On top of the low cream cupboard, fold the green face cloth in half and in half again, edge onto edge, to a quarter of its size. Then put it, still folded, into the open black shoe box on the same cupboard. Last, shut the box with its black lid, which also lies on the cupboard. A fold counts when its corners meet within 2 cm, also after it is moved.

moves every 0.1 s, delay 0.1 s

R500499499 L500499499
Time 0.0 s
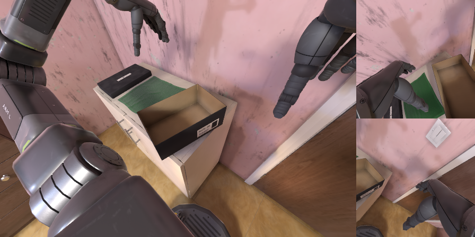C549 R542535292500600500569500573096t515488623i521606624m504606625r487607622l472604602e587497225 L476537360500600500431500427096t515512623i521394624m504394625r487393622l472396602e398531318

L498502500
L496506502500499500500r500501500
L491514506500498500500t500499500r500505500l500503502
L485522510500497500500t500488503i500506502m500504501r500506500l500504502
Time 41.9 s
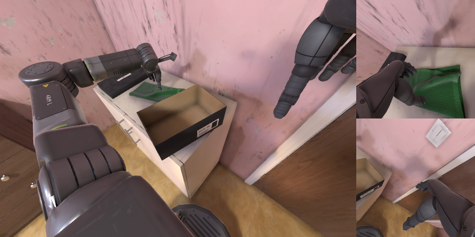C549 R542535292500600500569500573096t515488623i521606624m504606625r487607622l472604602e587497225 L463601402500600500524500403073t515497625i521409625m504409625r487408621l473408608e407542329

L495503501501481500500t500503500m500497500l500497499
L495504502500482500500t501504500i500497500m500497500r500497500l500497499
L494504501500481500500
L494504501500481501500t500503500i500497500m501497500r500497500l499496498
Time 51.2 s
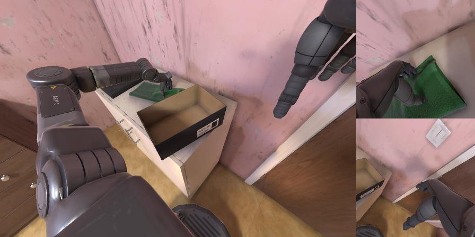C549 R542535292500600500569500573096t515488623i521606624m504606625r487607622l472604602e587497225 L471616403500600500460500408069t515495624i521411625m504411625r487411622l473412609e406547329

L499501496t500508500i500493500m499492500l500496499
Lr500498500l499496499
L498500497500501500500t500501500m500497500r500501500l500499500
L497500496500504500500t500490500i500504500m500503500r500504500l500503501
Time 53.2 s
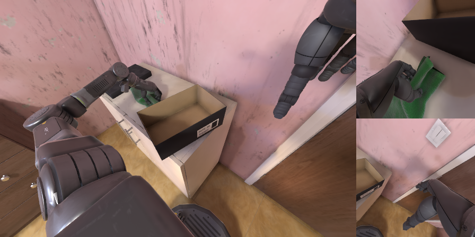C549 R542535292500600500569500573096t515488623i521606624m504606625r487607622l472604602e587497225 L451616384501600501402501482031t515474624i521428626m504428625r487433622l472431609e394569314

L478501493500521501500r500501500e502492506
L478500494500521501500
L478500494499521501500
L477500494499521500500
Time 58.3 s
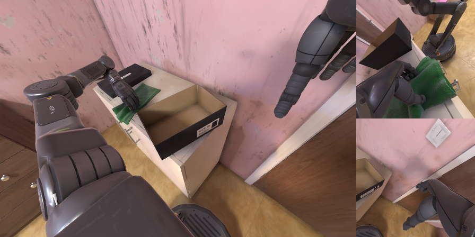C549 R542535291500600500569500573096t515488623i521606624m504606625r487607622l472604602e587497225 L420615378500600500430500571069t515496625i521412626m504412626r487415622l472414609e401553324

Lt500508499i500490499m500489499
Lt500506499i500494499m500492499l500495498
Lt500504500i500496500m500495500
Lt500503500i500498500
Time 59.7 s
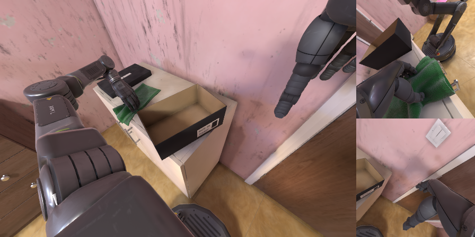C549 R542535291500600500569500573096t515488623i521606624m504606625r487607622l472604602e587497225 L420615378500600500430500571063t515487625i521411626m504409625r488411622l473410609e401554324

L500489498m500503500r500505500l500504500
L500485497500499499500m500503500r500504500l500503500
L500483497499496498500t500502500m500501500r500501500l500501500
L499485496498492497500t500506500i500496500m500497500r500495500l500495499
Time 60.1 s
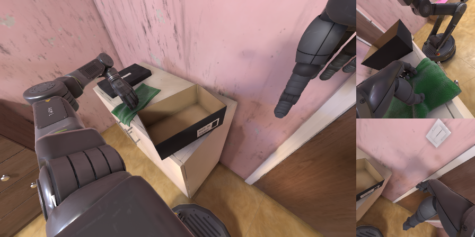C549 R542535291500600500569500573096t515488623i521606624m504606625r487607622l472604602e587497225 L420611378501600500429501571061t515489624i521414626m504413625r488418622l473416609e400556323

L498489494498488496500t500507500r500492500l500493500
L497493492497485495500t500510500i500493499m500493500r500489500l500490498e491520487
L497495492497482494500t500505500i500497499m500497500r500494500l500495499
L497495491496482494500t500503500i500498500l500497499
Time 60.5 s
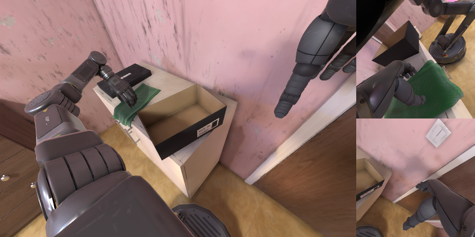C549 R542535291500600500569500573096t515488623i521606624m504606625r487607622l472604602e587497225 L419607376507600497418508557074t515497624i521408625m504408625r488408622l472407608e396564318

L497496491497482493500t500499500i500501500m500502500r500501500l500501500
L497496492497482493500e491517483
L496496492497482493500t500497500m500501500r500502500l500502501e490513482
L496495492496483494500t500490500i500505500m500502500e492512482
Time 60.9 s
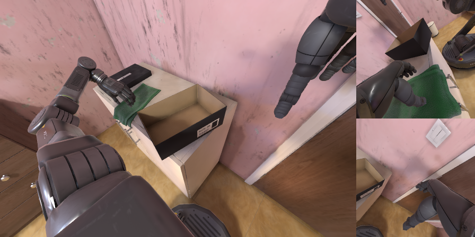C549 R542535292500600500569500573096t515488623i521606624m504606625r487607622l472604602e587497225 L418606373518598496408518533074t515498624i521409625m504409625r488408622l472407608e393572311

L497496493497486495500t500497500i500502500m500501500r500502500e495514486
L499497495498490496500t500501500m500502500e497511489
L500498497499494498500t500504500m500501500e498506493
L501498499500497499500
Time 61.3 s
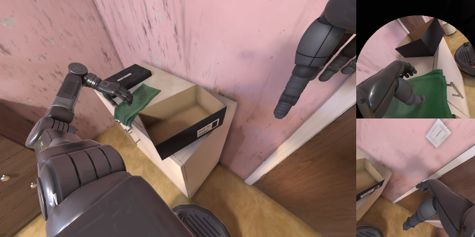C549 R542535292500600500569500573096t515488623i521606624m504606625r487607622l472604602e588497225 L417605371525597496405526516069t515494624i521411625m504410625r488410622l472408608e391576306

hold
L501499499
hold
hold
L500499498500499499500
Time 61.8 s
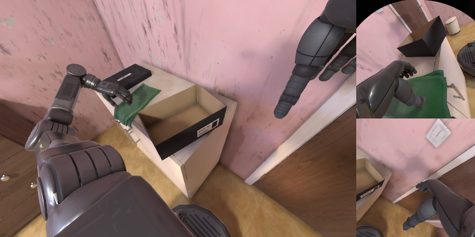C549 R542535292500600500569500573096t515488623i521606624m504606625r487607622l472604602e587497225 L418605371526597497404526514070t515495624i521411625m504411625r488410622l472408608e391577306

L498500496500497497500t500499500i500501500r500501500l500502501
L496501493501494494500t500495500i500503500m500502500
L495502491501491492500t500498500
L493502489501488489500t500495500i500503500r500502500l500501500
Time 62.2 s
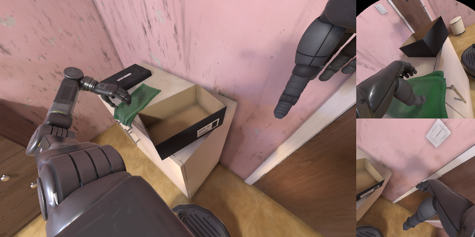C549 R542535292500600500569500573096t515488623i521606624m504606625r487607622l472604602e587497225 L416606369533594499406533507065t515492624i521413625m504412625r488411622l472410609e390581301

L492503488501486488500t500490500i500506500m500504500r500503500l500502500
L491504487502486487500t500499500i500501500m500501500l500502500
L492503487502486487500t500495500i500504500m500503500r500503500l500502500
L492503487502486487500t500504500i500499500
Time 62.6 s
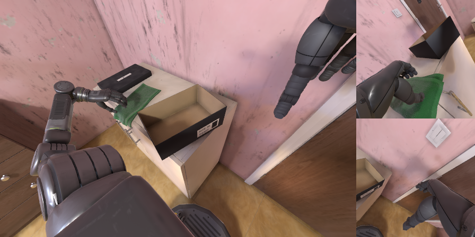C549 R542535292500600500569500573096t515488623i521606624m504606625r487607622l472604602e588497225 L413607365548587509413549490058t515488625i521416625m504414625r488414622l472413609e390591291

L492504487502486487500t500501500i500501500m500503500l500502500
L493505487502486487500r500502500l500502500e507522472
L494506487503486487500t500499500i500502500m500502500r500502500l500502500
L494507488504486488500t500496500m500501500r500503500
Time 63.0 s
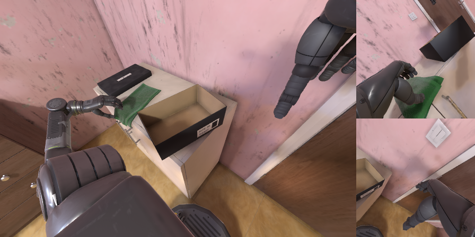C549 R542535292500600500569500573096t515488623i521606624m504606625r487607622l472604602e588497225 L410609360560577522427564476057t515489625i521417625m504417625r488416622l473415609e393601279

L495509489505486488500t500499500m500502500l500502500
L497510490506487489500t500495500i500503500l500501500
L497511491507486489500t500499500i500501500m500502500r500502500l500502500
L498512491508486489500t500496500i500502500l500501500
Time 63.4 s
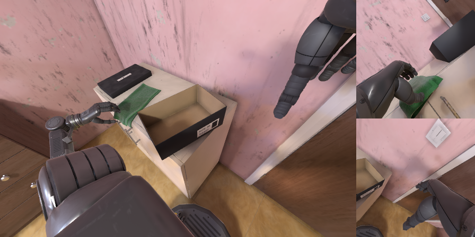C548 R542535292500600500569500573096t515488623i521606624m504606625r487607622l472604602e587497225 L409613357565564541444577469050t515485625i521420625m504419625r488418622l473417609e401611269

L498513491508486489500t500501500i501500500r500502500l500501500
L498512491508486489500i500501500m500501500
L498512492508486489500t500501500r500502500l500501500
L498511492507488490500i500501500m500502500
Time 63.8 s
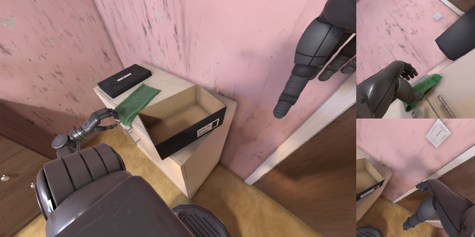C548 R542535292500600500569500573096t515488623i521606624m504606625r487607622l472604602e587497225 L407618354564548560464588469050t515485625i521421625m504420625r488420622l473418609e413621262

L499509493506490492500l500501500
L499506495504492494500
L500504497503495497500
L501501499501498499500
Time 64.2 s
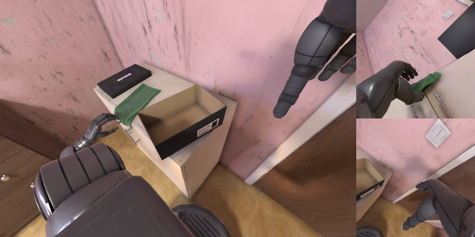C548 R542535292500600500569500573096t515488623i521606624m504606625r487607622l472604602e587497225 L406620353560538570475593471049t515485625i521421625m504422625r488421622l472419609e421625259

hold
L501499500500500500500
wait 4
L502499501
hold
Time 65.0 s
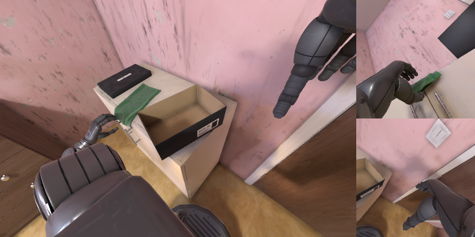C548 R542535292500600500569500573096t515488623i521606624m504606625r487607622l472604602e587497225 L406621353560538570476593471049t515485625i521421625m504422625r488421622l472419609e421625259

hold
hold
L505499501501499499500t500499500l500501500
L510499501501497499500t500499500r500501500
L514499503502496499500t500495500i500503500m500502500
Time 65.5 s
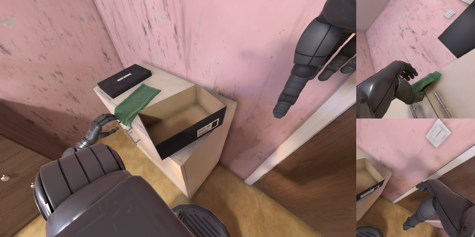C548 R542535292500600500569500573096t515488623i521606624m504606625r487607622l472604602e587497225 L407621353560536571477593472049t515485625i521421625m504422625r488421622l472419609e423626259

L516499504502496499500t500499500i500501500m500501500
L514499506i500501500
L511500507e505502500
L509499508
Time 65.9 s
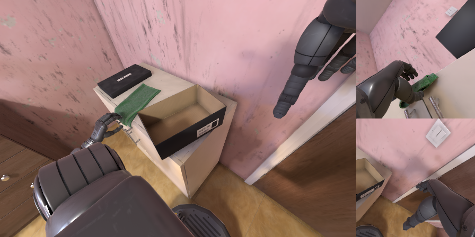C548 R542535292500600500569500573096t515488623i521606624m504606625r487607622l472604602e587497226 L413621355557535574479594473046t515483625i521423625m504423625r488422622l472420609e428628259

L508498507l500501500
L506495505
L504493503r500502500l500502500
L502491501t500495500i500502500m500501500r500506500l500506500
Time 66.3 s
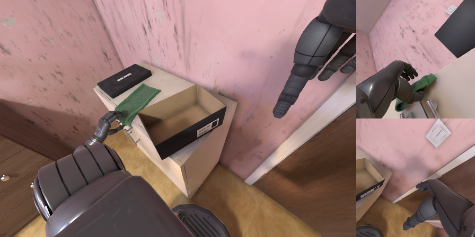C548 R541535292500600500569500573096t515488623i521606624m504606625r487607622l472604602e587497225 L415620358557535574479594473046t515484625i521423625m504423625r488422622l472420609e429628259

L501490499t500498500m500502500r500503500l500502500
L500489498t500495500i500505500m500505500r500503499l500503500
L500490498t500493499m500502500r500503499l500503500
L500492499t501480495i500510498m500505498r500504500l500504500
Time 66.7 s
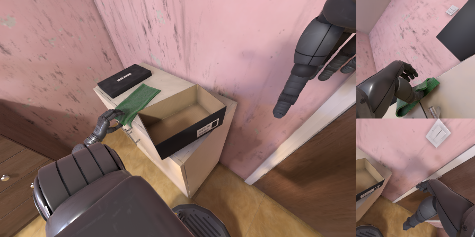C548 R541535292500600500569500573096t515488623i521606624m504606625r487607622l472604602e587497225 L415616358557535574479594473039t515480625i521426625m504426625r488427622l472424609e428628259

L501494499t500497500i500503500m500504500r500504500l500504500
Lt500500501i500504500m500504500r500504500l500503500
Lm500503501
L501498500t501493499i500504500m500501500r500504500l500504500
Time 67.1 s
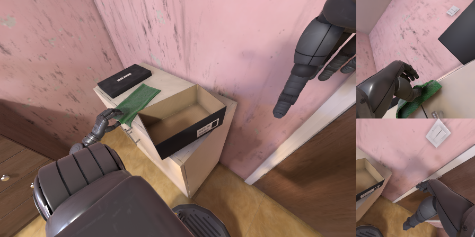C548 R541535292500600500569500573096t515488623i521606624m504606625r487607622l472604602e587497225 L415615358557535574479594473027t515473624i521432625m504430625r488431621l472429609e428628259

Lt502477493i499511497m500505498r500504500l500504500
Lt500501500i500499500m500501500r500499500l501500500
Li500497501l500498500
Ll500498500
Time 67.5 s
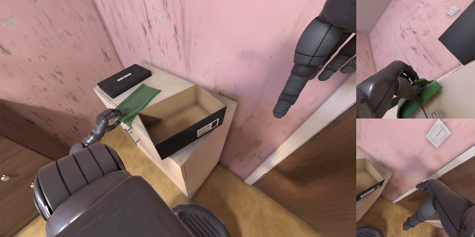C548 R541535292500600500569500573096t515488623i521606624m504606625r487607622l472604602e587497225 L415615358557535574479594473013t516463622i521437624m504433624r488434621l473432609e428628259

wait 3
Lt500501500
hold
hold
L501500499t500497500i500503500m500503500r500503500l500503500
L500501499m500501500r500506500l500506500
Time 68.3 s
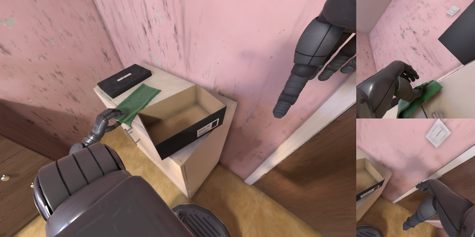C548 R541535292500600500569500573096t515488623i521606624m504606625r487607622l472604602e587497225 L415614358557535574479594473026t515474624i521433626m504432625r488432621l472430609e428628259

L500502499t500499500m500502500r500501500l500502500
L500502499t500496500i500506500m500505500r500505500l500505500
L500503499r500505500l500505500
L500503498i500506500m500505500r500505500
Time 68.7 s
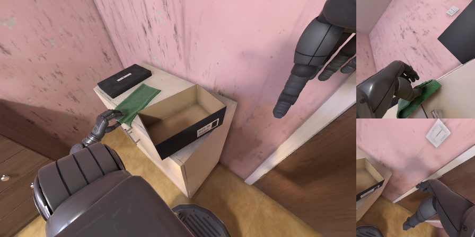C548 R541535292500600500569500573096t515488623i521606624m504606625r487607622l472604602e587497225 L415616357557535574479594473018t515470624i521438626m504437625r488437622l472436609e428628259

L500503498t500496500i500506500m500505500r500505500l501506500
L500503498t500496500i500506500m500505500r500505500l501505500
Li500506500m500505500l500505500
L501499500t500496500i500507499m500505500r500505500l500505500
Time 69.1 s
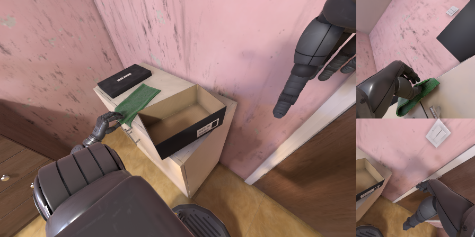C548 R541535292500600500569500573096t515488623i521606624m504606625r487607622l472604602e587497225 L415617357557535574479594473007t515465624i521445626m504443625r488443622l473443609e428628258

L502495500t500496500i500506499m500505500r500505500l500505500
L504492500498499501500t500496500i500506499m500505500r500505500l500505500
L506488500497498502500t500494500m500505500r500505500l500505500
L507484500496498503500t500493500m500505500r500505500
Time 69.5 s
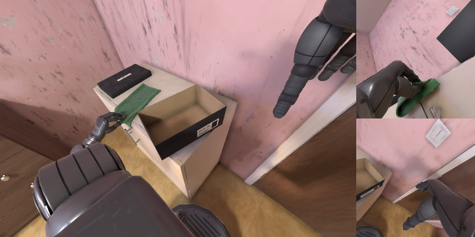C548 R541535292500600500569500573096t515488623i521606624m504606625r487607622l472604602e587497225 L415616357556536574478593471001t515464625i521449626m504449625r488449622l472449609e428628257

L508483499496498504500t500494499m500501500
L508485499496498503500t501489497i499507498m500503499
L509491497497498502500t501484495i499509497m500504498
L509497495499497501500t501483494i499510496
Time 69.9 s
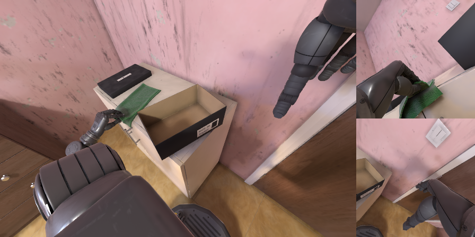C548 R542535292500600500569500573096t515488623i521606624m504606625r487607622l472604602e587497226 L418610357553543574475590465000t515464626i521450626m504450626r488453622l472451609e427627253

L509502494501497500500m500504498
L508506494502498498500
L505509494504499497500
L503510495505500496500
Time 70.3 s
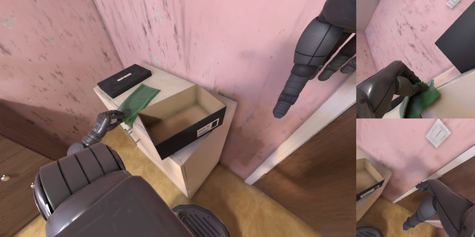C548 R541535292500600500569500573096t515488623i521606624m504606625r487607622l472604602e587497226 L421612354550541576477591465000t515464626i522451625m504451626r488453622l472451609e433629251

L501509497505500497500
L501507498504500498500
hold
hold
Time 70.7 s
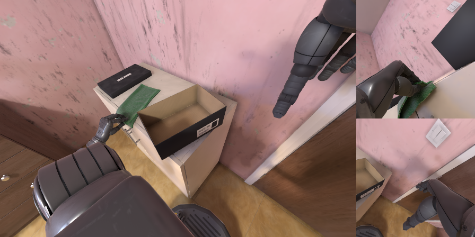C548 R541535292500600500569500573096t515488623i521606624m504606625r487607622l472604602e587497226 L421615353552534578481594471000t515464626i522451625m504451626r488453622l472451609e437630252

hold
hold
L501496500
L502491501
L503484502e494498499
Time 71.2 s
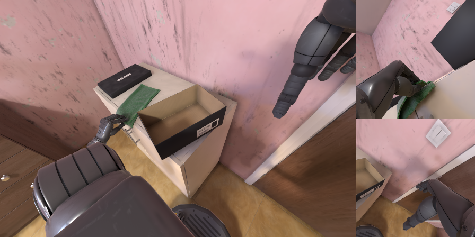C548 R541535292500600500569500573096t515488623i521606624m504606625r487607622l472604602e587497226 L421614353552534578481594471000t515464626i522451625m504451626r488453622l472451609e436630252

L504479503e493498499
L505478503e494498500
L506480502e496499501
L508488500e501500498
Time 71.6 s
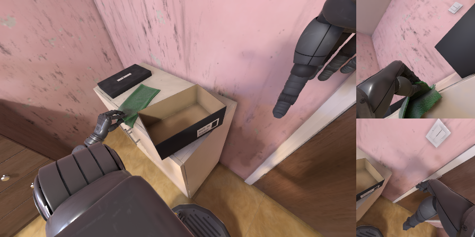C548 R541535292500600500569500573096t515488623i521606624m504606625r487607622l472604602e587497226 L423607355552534578481594471000t515464626i522451625m504451626r488453622l472451609e434629252

L510496497
L511504495
L510509493
L507513493e505499489
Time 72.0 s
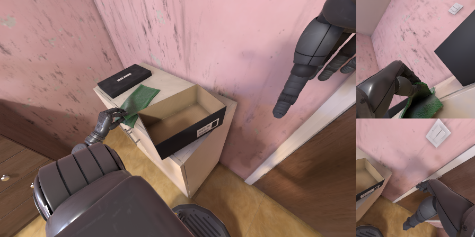C548 R541535292500600500569500573096t515488623i521606624m504606625r487607622l472604602e587497226 L426606353552534578481594471000t515464626i522451625m504451626r488453622l472451609e437630249

L505513493e498496486
L503513494e495496487
L501512494e497497490
L500509496e496497493
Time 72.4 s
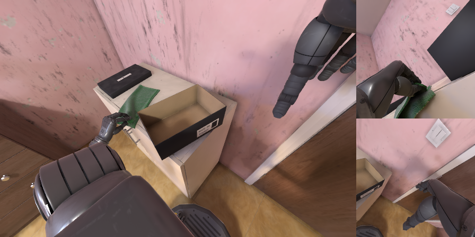C548 R541535292500600500569500573096t515488623i521606624m504606625r487607622l472604602e587497226 L428612351552534578481594471000t515464626i522451625m504451626r488453622l472451609e437628244

L500505497e495496494
Le496498497
hold
hold
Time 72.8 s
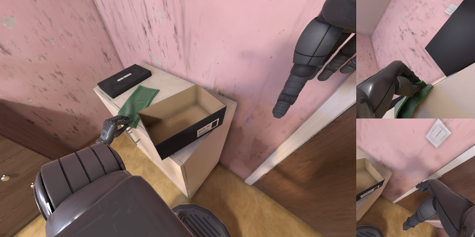C548 R541535292500600500569500573096t515488623i521606624m504606625r487607622l472604602e587497226 L427614350552534578481594471000t515464626i522451625m504451626r488453622l472451609e435628243

L501499500
hold
hold
L501500498e497498497
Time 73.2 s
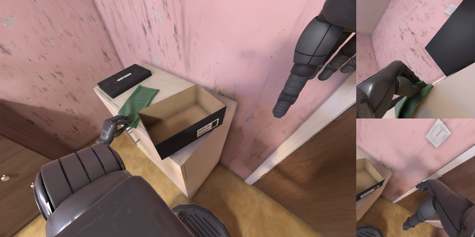C548 R541535292500600500569500573096t515488623i521606624m504606625r487607622l472604602e587497226 L427614350552534578481594471000t515464626i522451625m504451626r488453622l472451609e435627243

L501501497e496496494
L501501494e495496491
L502501493i498508497e496496490
L502501494t501487496i498504499m501501499r500497500l500497500e495496491
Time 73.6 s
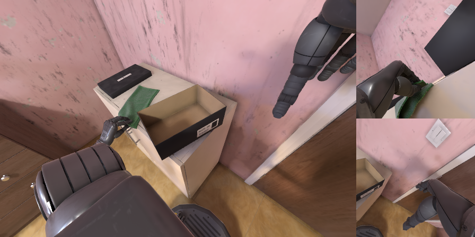C548 R541535292500600500569500573096t515488623i521606624m504606625r487607622l472604602e587497226 L427615349552534578481594471000t515464626i522451625m504451626r488453622l472451609e434626240

L503498496t501491497i499500499m500499499r500496500l499496500e495495493
L502496498t501500499i500490502m500491500r500494499l499490500e493495495
L502495500t501496499i500496500m500496500r500495500l500495500e492495495
L502495500t501501499i500488500m500491500r500491500l502494500e492495495
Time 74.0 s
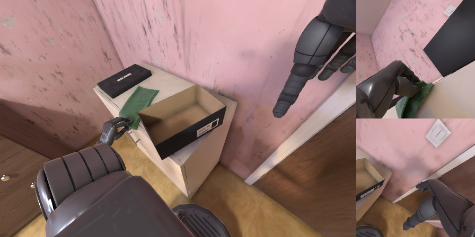C548 R541535292500600500569500573096t515488623i521606624m504606625r487607622l472604602e587497226 L428614347552534578481594471002t514464625i521449626m504447625r488449621l471445609e431624237

L502495498t501498499m500499500r500496501l501498500e493495494
L503495495t501504499i500487497m500494500r500492500l500493500e494494492
L503495492t500501500i500498499m500499500r500498500l500497500e495494489
L503496491t500507500i500497500m500494500r500493500l500493500e496493488
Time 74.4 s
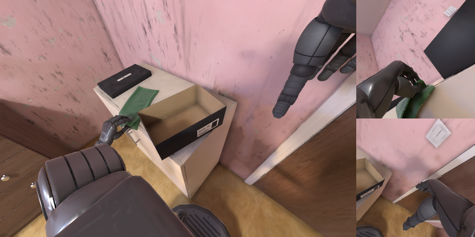C548 R541535292500600500569500573096t515488623i521606624m504606625r487607622l472604602e587497226 L429613346552534578481594471010t515464624i521437624m504441625r488441622l472439609e429622234

L501497490500499500500i500500501r500496500e498493488
L500496489500498500500t500510500i500493500m500491500r500491500l500491500e500493486
L498497487500496500500t500503500i500499500m500498500r500498500l500498500e503493484
L497498487500495500500t500506500i500494500m500494500r500494500l500494500e505492482
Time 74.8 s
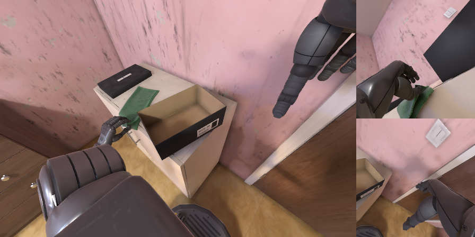C548 R541535292500600500569500573096t515488623i521606624m504606625r487607622l472604602e587497226 L429612342550534579482594471023t515472624i521434625m504434625r488434622l473432609e428619228

L496498487500494500500t500502500i500498500m500498500r500498500l500498500e506492483
L496499490500495500500t500508500i500492500m500492500r500492500l500492500e504493486
L497499493500496500500t500508500i500492500m500492500r500492500l500492500e502494490
Le500497495
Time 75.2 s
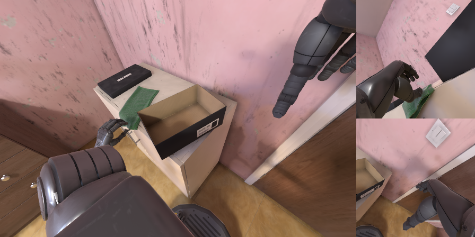C548 R541535292500600500569500573096t515488623i521606624m504606625r487607622l472604602e587497226 L426611338544534583484594469033t515477624i521429625m504429625r488428622l472426610e430616222

hold
L501500500
hold
hold
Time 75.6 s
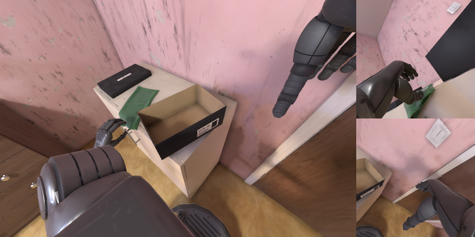C548 R541535292500600500569500573096t515488623i521606624m504606625r487607622l472604602e587497226 L426611337543534583484594469043t515482624i521424625m504424625r488423622l472421609e430616222

L500501501e496499501
L500504504501501500500e492498503
L499509507e487498506
L498513510500502500500e484498509
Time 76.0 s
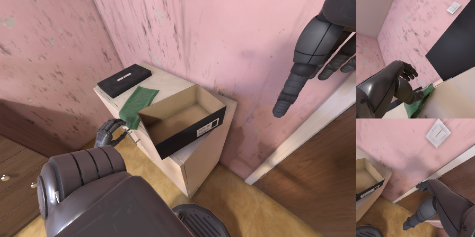C548 R541535292500600500569500573096t515488623i521606624m504606625r487607622l472604602e587497226 L426613338544534583484594470043t515482624i521424625m504424625r488423622l472421609e427615223

L497515512e482498510
L499513513500502501500e482497511
L501509512e485498510
L503504510i500501500e490499509
